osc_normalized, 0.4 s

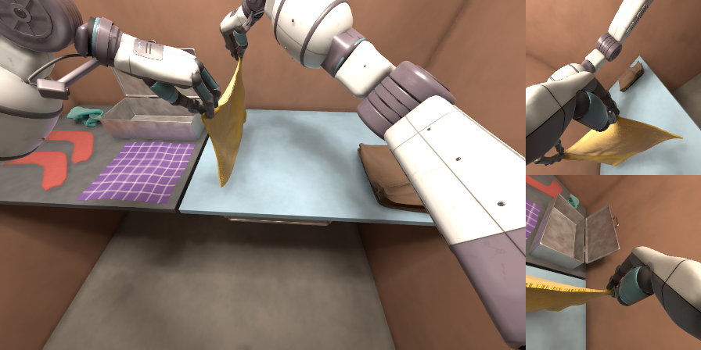R 998 131 1200, 45 -5 -89, 46 87 19, 0, tips 17 58 150, 31 65 154, 5 64 153. L 585 159 1195, 40 -20 -90, -7 97 -25, 0, tips 18 -55 151, 29 -66 154, 6 -66 154. Base. Head 3 49. Camera 208 4 1406, 66 3 -75, 5 -100 0

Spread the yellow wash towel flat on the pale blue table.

[0.022, 0.000, -0.249, 0.021, -0.018, 0.031, 1.00, 0.000, 0.000, 0.000, 0.000, 0.000, 0.000, 0.000, 0.000, 0.000, -0.024, -0.078, -0.244, 0.046, 0.002, 0.000, 1.00, 0.000, 0.000, 0.000, 0.000, 0.000, 0.000, 0.000, 0.000, 0.000, 0.000, 0.000, 0.000, 0.000, 0.000]
